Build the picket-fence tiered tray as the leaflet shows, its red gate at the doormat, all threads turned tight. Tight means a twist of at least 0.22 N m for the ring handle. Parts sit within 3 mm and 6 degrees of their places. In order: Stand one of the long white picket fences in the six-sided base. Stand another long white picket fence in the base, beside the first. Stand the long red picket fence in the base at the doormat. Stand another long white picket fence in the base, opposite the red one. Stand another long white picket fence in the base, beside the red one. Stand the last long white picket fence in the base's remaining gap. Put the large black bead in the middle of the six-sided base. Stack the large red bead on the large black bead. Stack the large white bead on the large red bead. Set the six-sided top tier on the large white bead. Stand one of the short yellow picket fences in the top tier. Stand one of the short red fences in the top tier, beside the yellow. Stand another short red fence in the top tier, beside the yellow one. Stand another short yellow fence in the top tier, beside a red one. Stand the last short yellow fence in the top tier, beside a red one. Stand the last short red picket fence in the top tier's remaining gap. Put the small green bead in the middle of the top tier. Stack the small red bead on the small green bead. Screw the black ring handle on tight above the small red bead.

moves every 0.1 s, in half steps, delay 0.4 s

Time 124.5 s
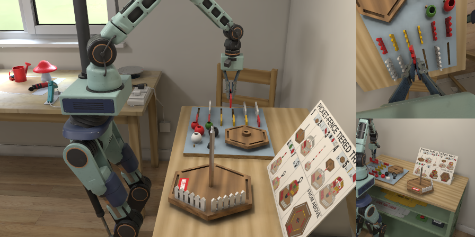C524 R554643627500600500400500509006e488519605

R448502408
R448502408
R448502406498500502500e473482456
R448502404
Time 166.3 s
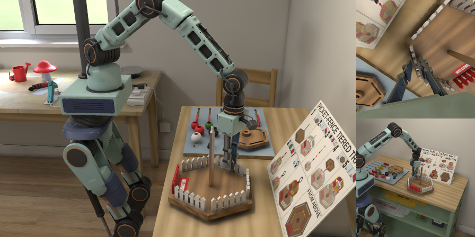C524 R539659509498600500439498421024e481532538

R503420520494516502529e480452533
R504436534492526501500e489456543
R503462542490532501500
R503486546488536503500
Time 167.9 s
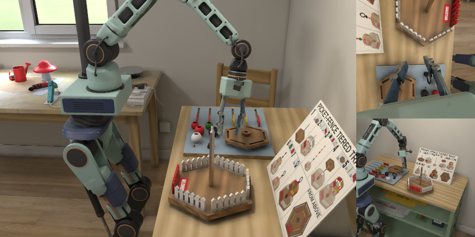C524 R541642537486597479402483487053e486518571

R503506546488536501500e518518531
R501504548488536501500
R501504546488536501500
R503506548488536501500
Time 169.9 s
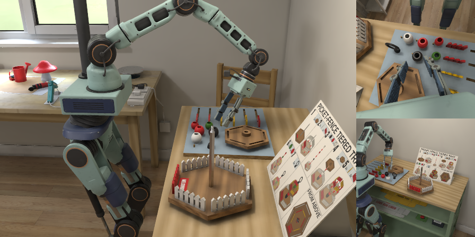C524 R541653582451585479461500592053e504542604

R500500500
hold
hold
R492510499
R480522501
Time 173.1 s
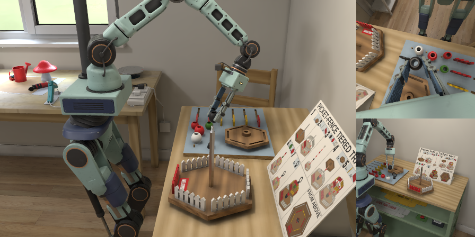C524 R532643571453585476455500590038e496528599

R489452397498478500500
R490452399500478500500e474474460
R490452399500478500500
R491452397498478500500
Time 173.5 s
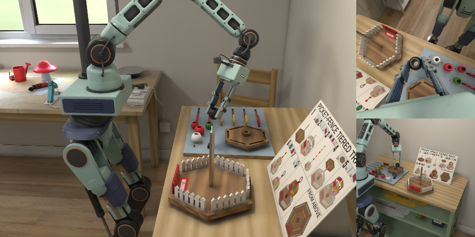C524 R530630551457585470442500582038e490520593

R490454401498480500500
R490454401498480500500
R490456399498478500500
R492460405498478500500
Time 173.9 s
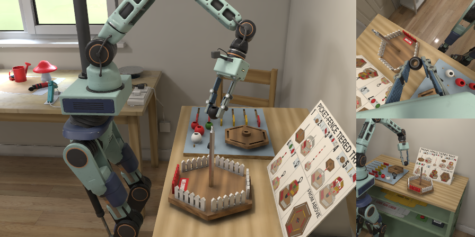C524 R528618526463585463428500570038e485515585

R491468417500482500500
R494480435498486500500
R495490450498490500500
R498502472498494500500
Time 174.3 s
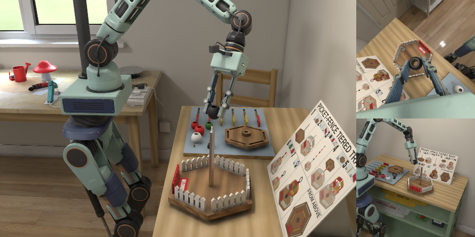C524 R525609504469585457418500558038e480511578

R499510488500496500500
R502512498
R502508500
hold
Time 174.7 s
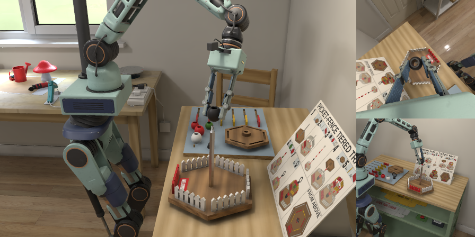C524 R524604489474585454412500548038e478511572

hold
hold
R496504500
R492514501
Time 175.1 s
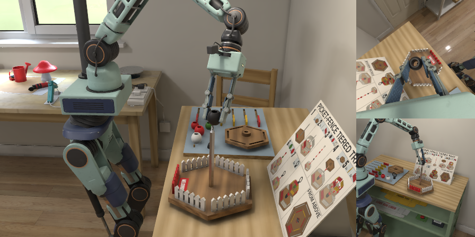C524 R524606487475585453412500547038e479512571

R492524501
R496530500
R498532500
R500534500
R500546500
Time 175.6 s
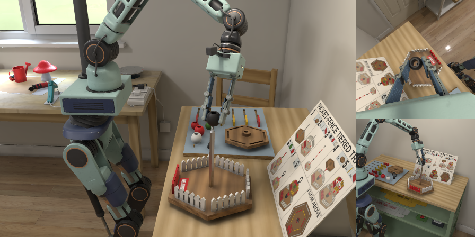C524 R523607487475585453412500547038e479512571

R500562500
R500576500
R498586500
R498590500
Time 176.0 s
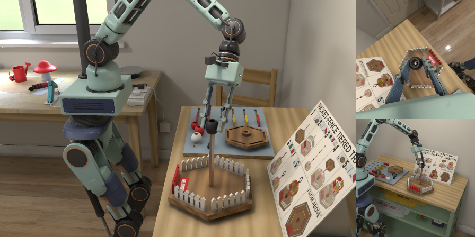C524 R522614487475585453412500547038e481513571

R498590500
R498590500500502500500
R498586500
R498574500
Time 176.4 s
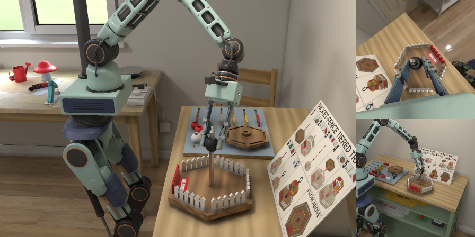C524 R522630487475585453412499547038e488520570

R498560500
R498542500
R500528500
R500516500
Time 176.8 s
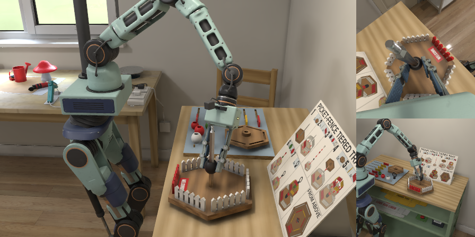C524 R522649487474584453412499547039e496531568

R500508500
R500502498500500500514
hold
hold
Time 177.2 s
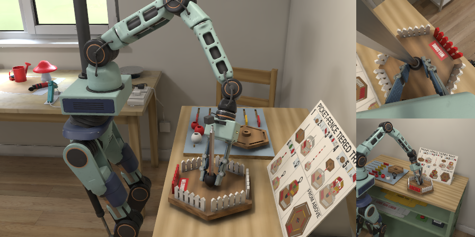C524 R522659487474585453412500547038e500537567

R502500500
hold
hold
hold
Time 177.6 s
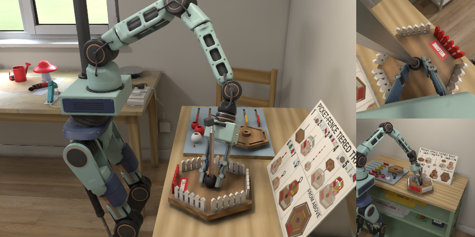C524 R522661487474585453412500547044e501538567

hold
R505480510
R510460525
R515444547500496500500
R516440569500492500500
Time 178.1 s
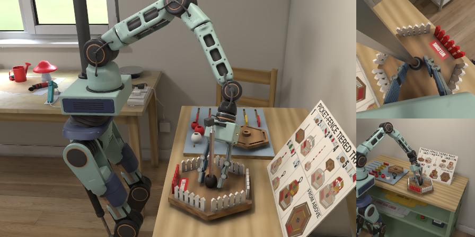C524 R522661487474585453412500547053e501538567

R508448591500488500500
R499464602500486500500
R495480606500484502500
R493490608500482502500e468464564
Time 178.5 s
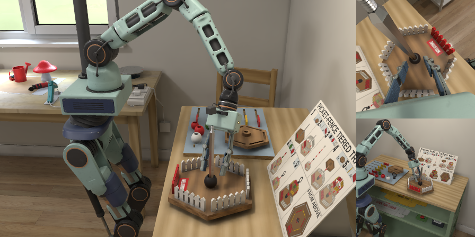C524 R525651494476585453411500545053e498532571

R489496612500480502500
R487498609500480500500
R487500613502480500500
R487500611502480502500
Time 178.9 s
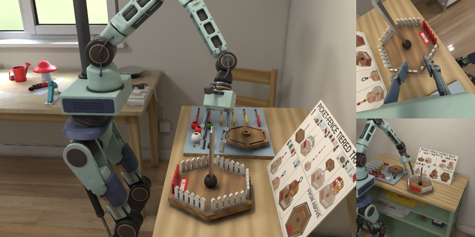C524 R525644517482585450406500534053e492521586

R487500607500480502500
R489498612500480500500
R487498611502480500500e461484540
R487500609502480502500e464486534
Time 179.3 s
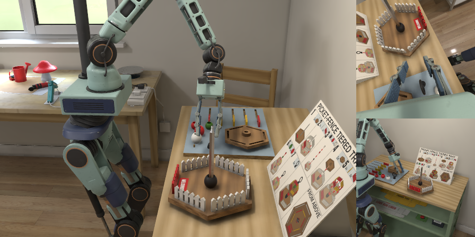C524 R522644541490585448402501519053e484515601

R487504609500480502500e468492538
R489508608500480500500e471498542
R490518596502480500500
R491530576502482502500
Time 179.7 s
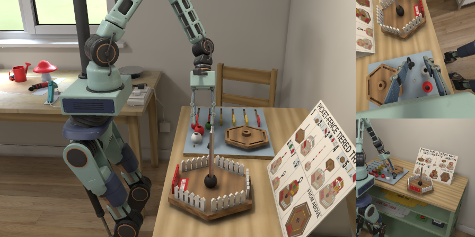C524 R520644565499585447400501503053e475511612

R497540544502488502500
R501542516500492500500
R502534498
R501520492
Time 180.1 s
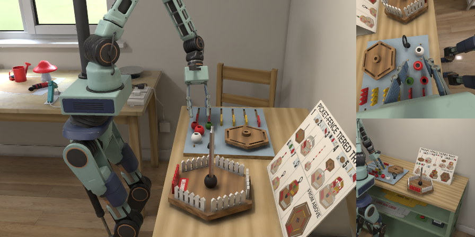C524 R517646587507585447401501488053e469511622

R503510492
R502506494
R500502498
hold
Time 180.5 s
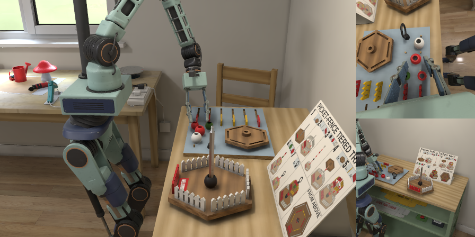C524 R517654590509584447401500483053e471516629

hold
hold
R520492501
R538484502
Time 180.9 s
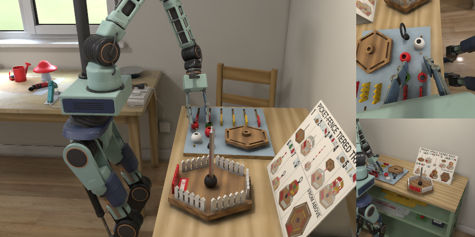C524 R518655589509585447401500483053e473517629

R546488497502500500500
R541498493
R525508490
R511512491
R504510494
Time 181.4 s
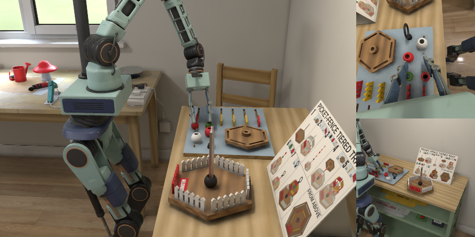C524 R522653589509585447401500483053e474517627

R502506498
hold
hold
hold
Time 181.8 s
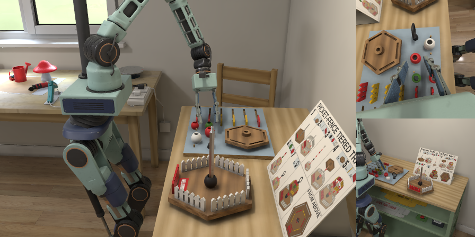C524 R527654587509585448401500483053e477519626

R501512492
R501526486500502500500
R501536480
R503536478
R503528482
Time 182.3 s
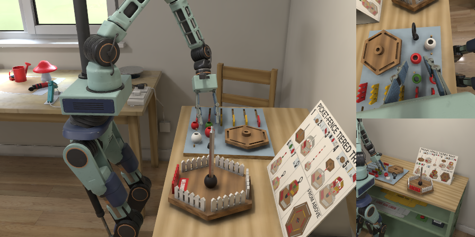C524 R528655587509585448401500483053e478519626

R503518488
R500510494
hold
R500500500
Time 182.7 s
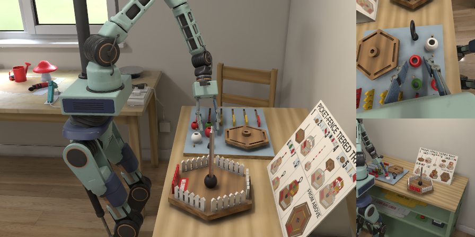C524 R528662583508585448401500484053e482525628

R500500500498500500476
hold
hold
hold
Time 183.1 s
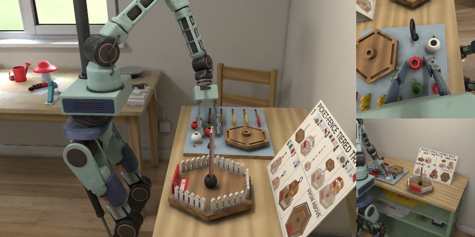C524 R528665581508585448401500484053e484527628

hold
hold
hold
hold
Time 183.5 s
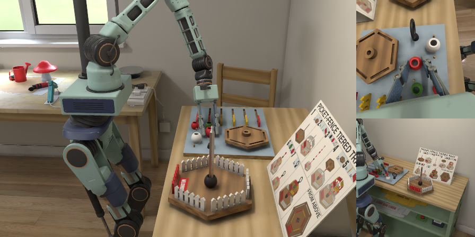C524 R528665582509584447401500484040e484527629

R500478498
R500452494
R499426480e467440452
R498412464
R496410442
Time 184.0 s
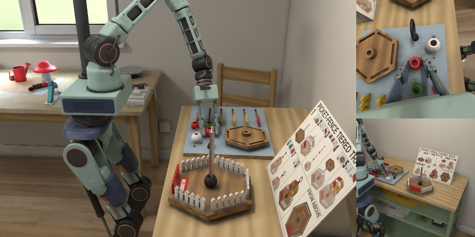C524 R528664581508584447401500484039e484527629

R495418426
R496432414
R496440406500500500500
R494448401
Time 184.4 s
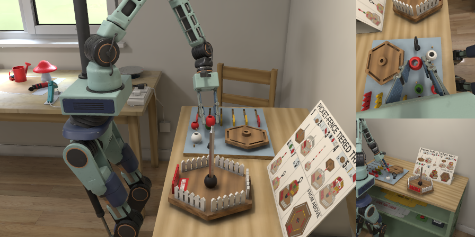C524 R528648576509585448401501484039e477516620

R494450399
R494452399
R494452401
R494452401
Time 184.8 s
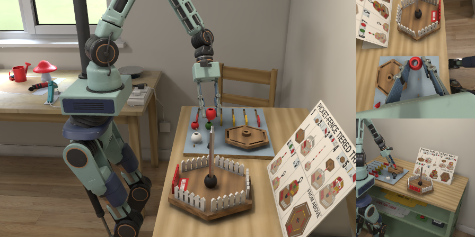C524 R527633557509585448401500484039e468505607

R493452397
R493452397
R494452399
R495452397
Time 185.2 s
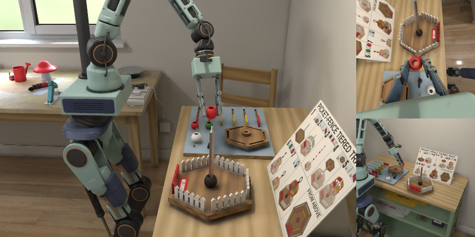C524 R525623535509585448401500484039e463501596

R494454399
R496460406
R495468416
R496480434
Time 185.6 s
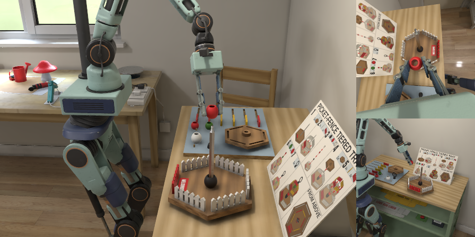C524 R523612513508585448401500484039e459499587

R497490450
R498502470
R499510486
R500510498
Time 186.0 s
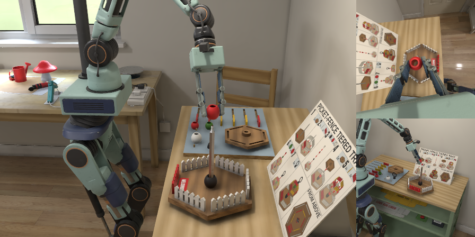C524 R522604493508585448401500484039e459499579

R500506500
hold
R500502500
hold
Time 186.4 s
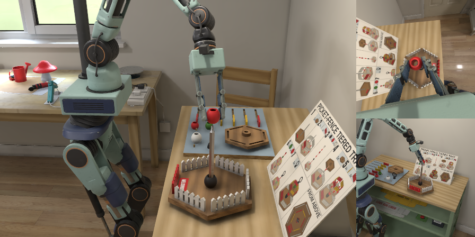C524 R522605487508585448401500484039e461501576

hold
R500502500
R500510500
R498522502
R498528502
R498532500
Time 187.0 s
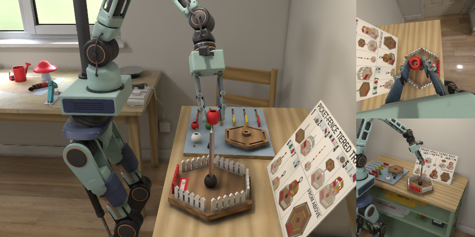C524 R522606488508585448401500484039e462501576

R500534500
R500540500
R500554500
R500570500
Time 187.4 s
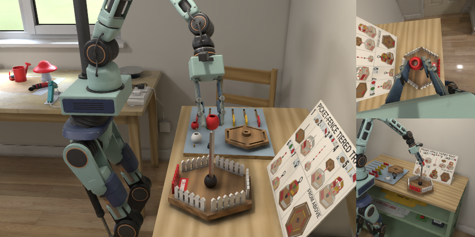C524 R521610488508585448401500484039e464502576

R500584500
R498588500
R498588500
R498580500
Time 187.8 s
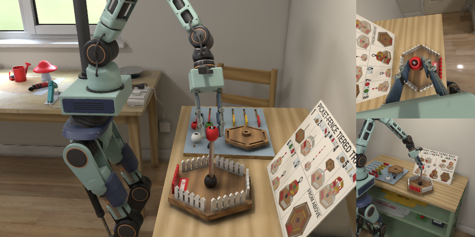C524 R521621488508585448401500484039e469505575

R498568500
R498550500
R498534500
R500522500
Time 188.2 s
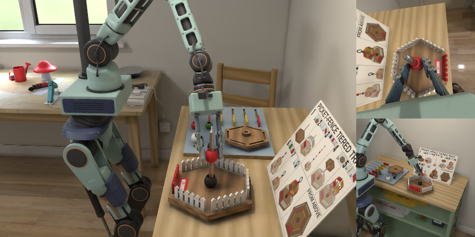C524 R521640488508585448401500484038e482514574

R500512500500502502500
R502506500498500502515
hold
hold
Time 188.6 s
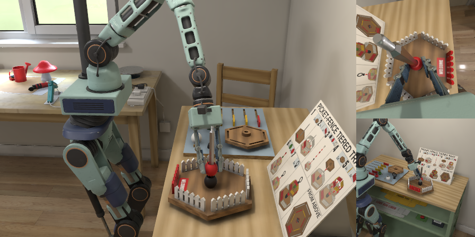C524 R521650488509585448401500484038e490521573

hold
hold
hold
R497484512
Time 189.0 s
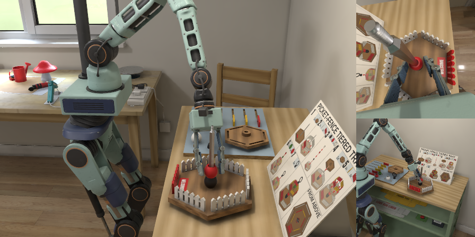C524 R522651488508585447401499484054e492524574

R496466526
R493448548
R492444566500498500500
R489456583500496500500
R488476595500496500500
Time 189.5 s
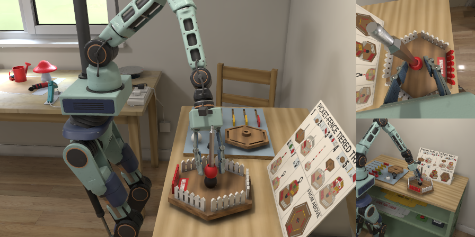C524 R521651488508585447401499484054e491522575

R489494602500494500500
R489504606502492500500
R487510603502494500500
R487514603500494502500
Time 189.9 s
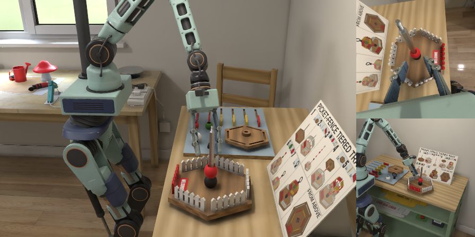C524 R519639502509585447402500482054e483513587

R487516603500492502500
R489516604500492500500
R487516601502492500500
R487518601502492500500
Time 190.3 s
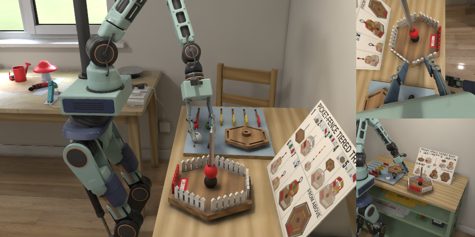C524 R517639522512585448403500478054e477511605

R489520602502492500500
R490524600500494500500e464512556
R493526586500494502500e475514546
R496530568502494502500
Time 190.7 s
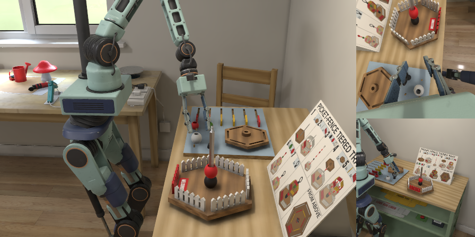C524 R514642547515585449404500471054e471512623

R499534544502496500500
R503532522502498500500
R504524506502498500500
R502516496
